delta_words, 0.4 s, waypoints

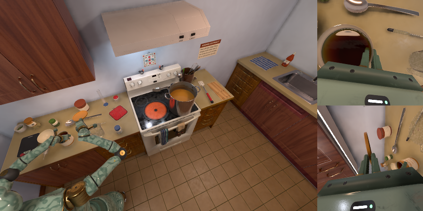R -668 874 549, -55 26 79, 15 97 -22, 9. L -926 1134 534, -9 80 59, 99 0 15, 8. Base. Camera 1234, -3 79 62, 100 3 0

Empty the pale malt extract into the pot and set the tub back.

R right 0 close 9 L up 15 near 2 tipnear 3 tipleft 3 close 8 B500500500
